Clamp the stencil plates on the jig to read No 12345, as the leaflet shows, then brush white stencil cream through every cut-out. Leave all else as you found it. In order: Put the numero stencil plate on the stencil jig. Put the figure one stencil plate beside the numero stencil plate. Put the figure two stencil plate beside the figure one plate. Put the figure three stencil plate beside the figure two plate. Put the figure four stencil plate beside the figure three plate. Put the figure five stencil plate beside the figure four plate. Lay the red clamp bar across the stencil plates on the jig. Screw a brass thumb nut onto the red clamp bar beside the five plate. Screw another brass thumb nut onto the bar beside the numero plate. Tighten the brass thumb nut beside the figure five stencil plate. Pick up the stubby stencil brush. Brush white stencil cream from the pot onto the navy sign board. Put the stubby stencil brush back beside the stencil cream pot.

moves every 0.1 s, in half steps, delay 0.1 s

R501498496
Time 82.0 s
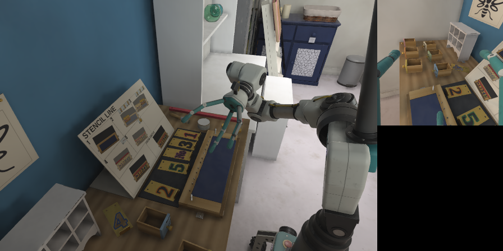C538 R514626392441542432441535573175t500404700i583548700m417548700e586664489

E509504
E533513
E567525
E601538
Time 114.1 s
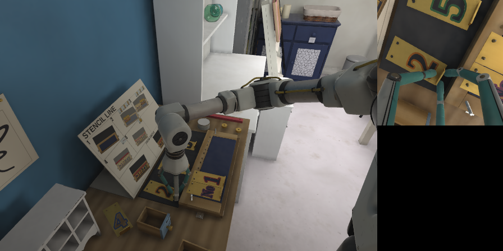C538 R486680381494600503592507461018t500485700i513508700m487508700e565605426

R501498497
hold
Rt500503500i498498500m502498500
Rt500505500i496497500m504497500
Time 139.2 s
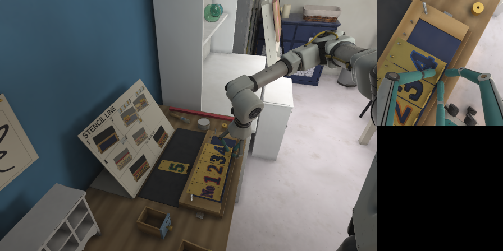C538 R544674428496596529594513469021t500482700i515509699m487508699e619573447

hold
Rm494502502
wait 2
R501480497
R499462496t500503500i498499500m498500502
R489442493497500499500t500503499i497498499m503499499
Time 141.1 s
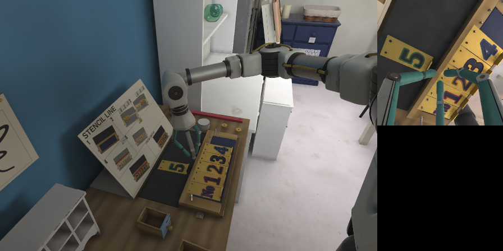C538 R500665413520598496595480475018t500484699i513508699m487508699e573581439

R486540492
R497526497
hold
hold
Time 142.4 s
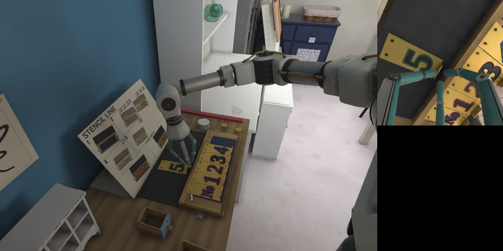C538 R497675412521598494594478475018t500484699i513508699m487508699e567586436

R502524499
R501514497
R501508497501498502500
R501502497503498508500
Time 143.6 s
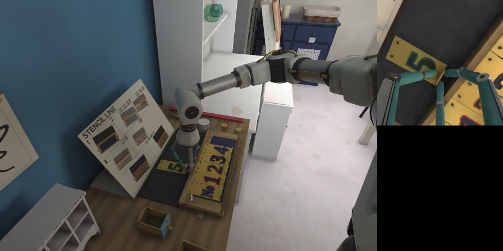C538 R496680413493600502597507475018t500484699i513508699m487508700e581586441

hold
hold
R501498497t500503500i498498500m502498500
Rt500505500i496497500m504497500
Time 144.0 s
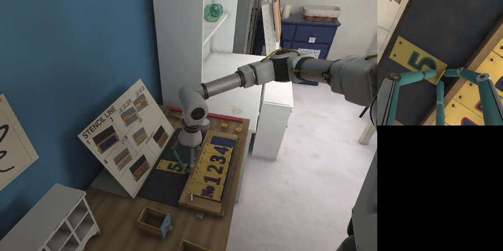C538 R495680412489599503596512475018t500484699i513508700m487508700e584586442

Rt500505500i496497500m504497500
Rt500505500i496497500m505497500
Rt500505500i496497500m505497500
Rt500505500i495497500m505497500
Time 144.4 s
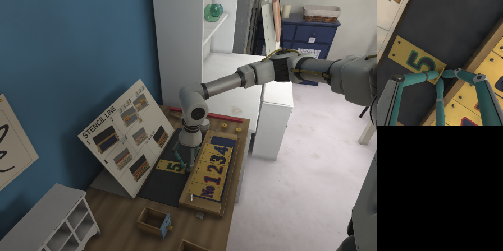C538 R495680413489599503596512475006t500491700i508505700m491505700e584586442

Rt500500499i495497500m500500499
Rt500504498i496497498m504497498
Rt500511496i490493495m512492495
Rt500517494i483489491m519488492
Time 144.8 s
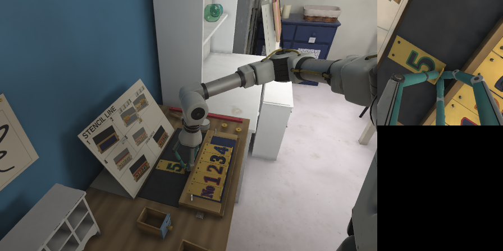C538 R495680413489599503596512475002t500491699i505504700m494504699e584586442

Rt500518493i480487490m520487490
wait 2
R501478497i481488490
R501458497
R504430499
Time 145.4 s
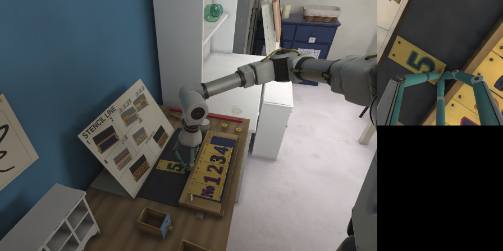C538 R495679413489599503596512475000t500493699i504504699m496504699e584586442

R514416503
R539422520
R568440535500502500500
R596464552e605458523
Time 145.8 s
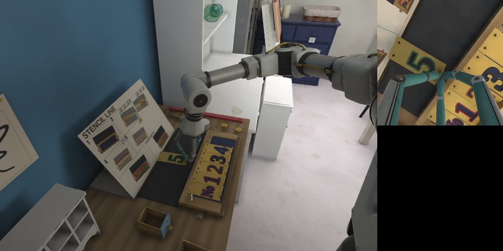C538 R498667414488599503596512475000t500493699i504504699m496504699e587582444

R612480561500504500500
R620492564500504500500
R622496564500504500500
R624498565500504500500
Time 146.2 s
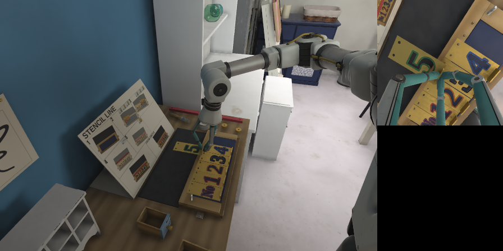C538 R516665424488599503596512473000t500493699i504504699m496504699e605575447

R622496564500504500500
R622496566500504500500
R617498563
R603508554
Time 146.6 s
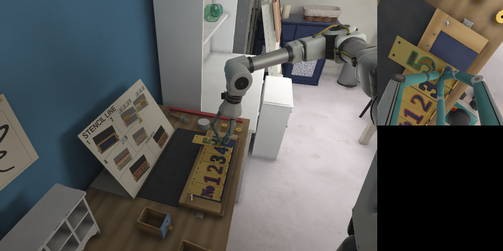C538 R535664435488599504595512471000t500493699i504504699m496504699e626568446

R579518541500502500500
R549526524
R524528513
R510522503
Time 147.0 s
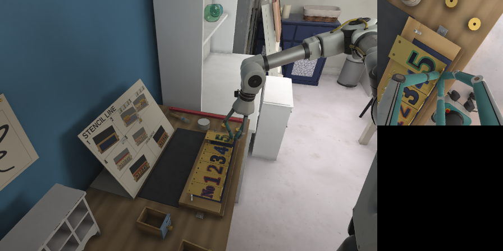C538 R548668442488599503595512470000t500493699i504504699m496504699e639563443

hold
R501502497
hold
hold
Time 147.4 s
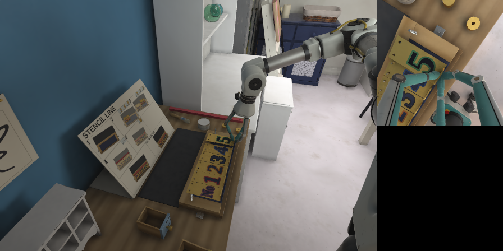C538 R548670442488599504595512470000t500493699i504504699m496504699e639563443

R500502496
R501508497501500502500
R501512497
R501514497
R501512497
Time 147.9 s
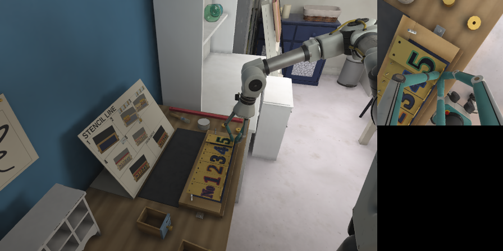C538 R548671442488599504595513470000t500493699i504504699m496504699e639563443

R499512496t500513495i486491493m514491493
Rt500504499i495497498m505497498
Rt500499500i501500500m499500500
Ri501500500m499500500
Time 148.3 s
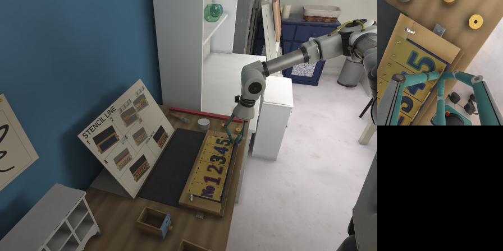C538 R548674442488599504595513470000t500493699i505504699m496504699e638564443

R501500497t500498500i501500500m498500500
Rt500498500i502501500m498501500
Rt500494500i506503500m494503500
Rt500491500i511505500m490505500
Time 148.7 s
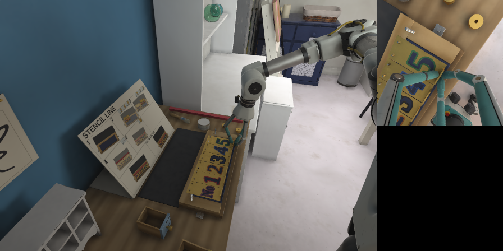C538 R548674442488599504595513470006t500489699i507506700m493506699e638564443

Rt500494500i508503500m492503500
hold
hold
hold
R501482497
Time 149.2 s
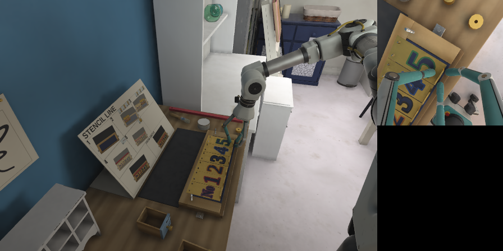C538 R548674443488599504595513470024t500482700i516509700m484509699e638564443

R499468498t500497500i502501500m497501500
R491450499t500493500i506503500m494503500
R480442503
R467446508t500496500
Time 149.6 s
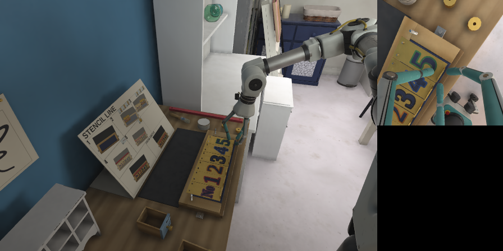C538 R548669443487599504595513470033t500477700i520511700m480511699e639563443

R455456512
R455470510
R462480508
R476488505
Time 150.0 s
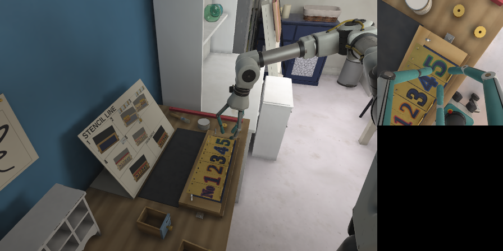C538 R541663445488599504595513470037t500474700i522512700m478512699e636564444

hold
hold
hold
hold
B501498500
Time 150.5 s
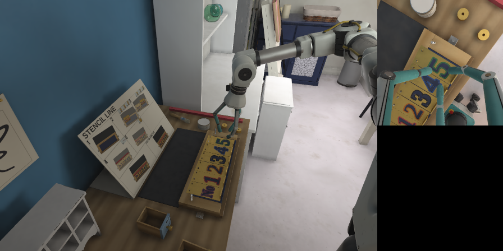C538 R539662445488599504595513470037t500474700i522512700m478512699e633565444

B503492500
B505482500
B508470500
B511460500
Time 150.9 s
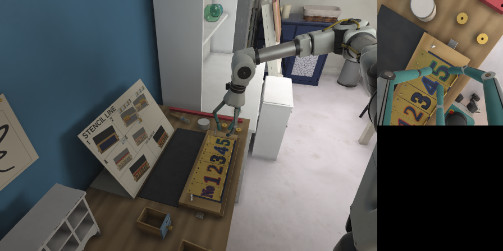C538 R539661449488599504595513470037t500474700i522512700m478512699e634565448

B513453500
B514448500
B516443501
B517440501
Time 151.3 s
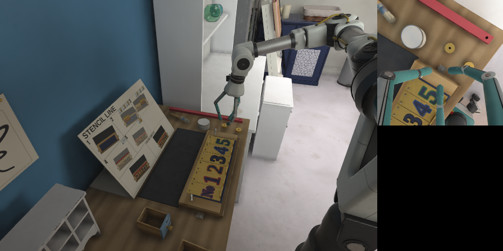C538 R542662471488599504595513470037t500474700i522512700m478512699e637565467

B517439500
B517440500
B517443500
B515447500
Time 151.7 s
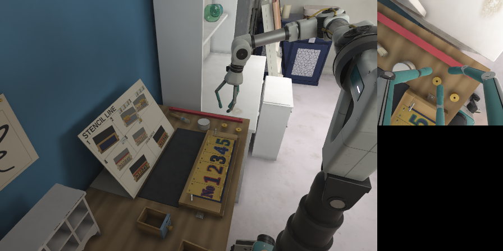C538 R546662497487599503595513470037t500474700i522512700m478512699e640565493

B513453500
B511460500
B509469500
B506478500
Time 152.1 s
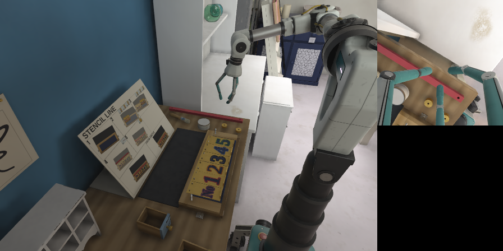C538 R548662517487599503595513470037t500474700i522512700m478512699e642565514

B503489500
hold
hold
hold
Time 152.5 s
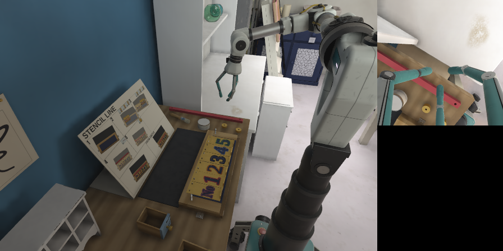C538 R548662521488599504595513470037t500474700i522512700m478512699e643565520

hold
hold
hold
hold
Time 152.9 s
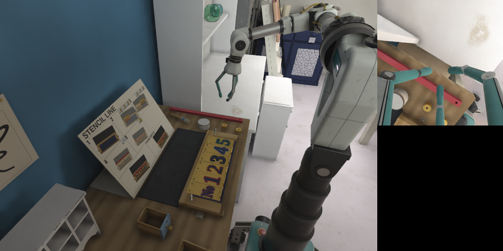C538 R548662520488599504595513470037t500474700i522512700m478512699e643565519

hold
hold
R500498496500498500500
R497498492500492500500
R493498486500482500500
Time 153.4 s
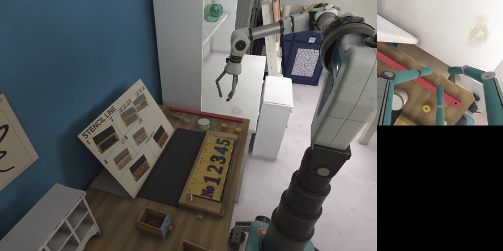C538 R548662520488599504595513470037t500474700i522512700m478512699e643565520

R485498478500468500500
R478498470500454500500
R470498460500440500500
R464500454500428500500
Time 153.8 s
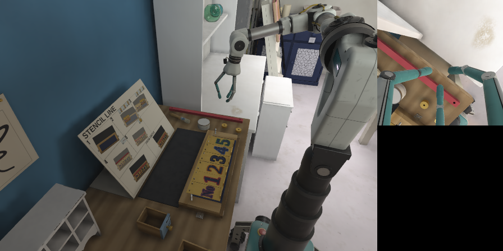C538 R546662518487599502598513485037t500474700i522512700m478512699e641566520

R457500448502416499500
R449500448504408500500
R442500459508402499500
R436498477513400500500
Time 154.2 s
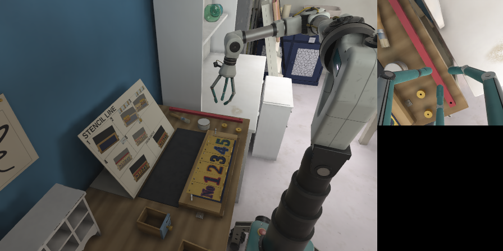C538 R540663510488599497595512528037t500474700i522512700m478512699e634569521

R431498493517402500500
R430498507520404501500e433516503
R435500513520412501500
R443506513520422501500
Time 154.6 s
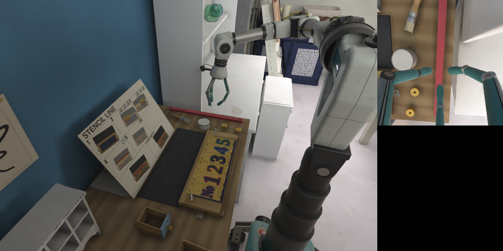C538 R529663508490599498567508574037t500474700i522512700m478512699e623574522

R457522511515442501500
R472538506511462500500
R485546501
R496542500503492501500
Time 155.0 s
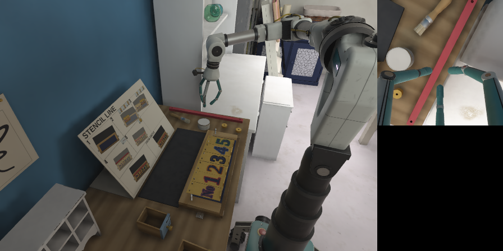C538 R521666511489599503535501594037t500474700i522512700m478512699e615576522

R499528498
hold
hold
hold
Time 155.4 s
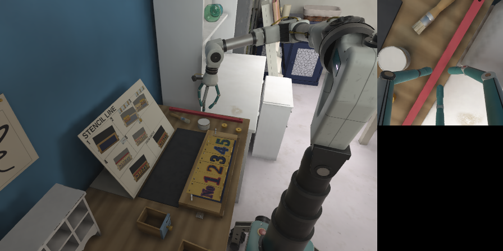C538 R520672511489599504532500595037t500474700i522512700m478512699e614578521

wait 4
R502496499
hold
hold
hold
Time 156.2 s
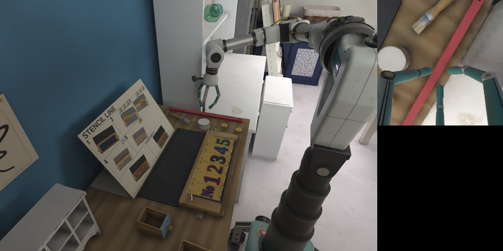C538 R520672511489599504532500595037t500474700i522512700m478512699e614578521

hold
R501514497
R501530497
R503544497
R501544497
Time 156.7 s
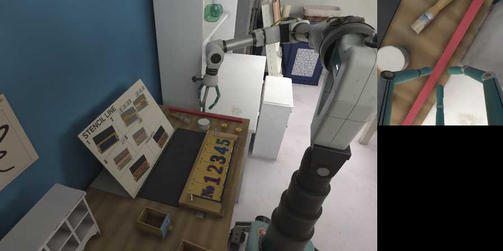C538 R520674511489599504532500595037t500474700i522512700m478512699e614579521

R503538497
R501528497
R501518497
hold
